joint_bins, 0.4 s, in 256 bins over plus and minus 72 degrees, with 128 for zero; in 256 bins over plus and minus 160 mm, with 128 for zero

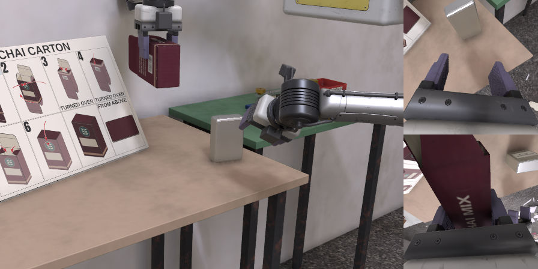R joints 66 41 -68 110 75 -101 -5, 489 -183 1072, 1 0 -100, -94 35 -1, 53. L joints 36 36 -59 99 103 -68 74, 404 64 936, -35 -76 -54, -66 61 -43, 70. Torso joints 440. Base. Camera 1259 744 1277, -67 -67 -31, -72 70 4

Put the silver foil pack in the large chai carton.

130 132 128 129 132 128 157 138 136 124 121 136 115 122 134 189 128 128 128 128
